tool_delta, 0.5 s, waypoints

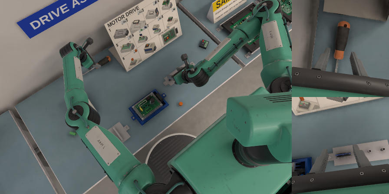R 154 982 494, -40 78 48, 78 1 62, 58. L -273 1012 572, 34 91 25, 58 0 -81, 48. Base. Camera 1064, 1 94 34, 100 -1 0

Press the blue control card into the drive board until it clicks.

R493501508499500501500 L500500500 B500500500
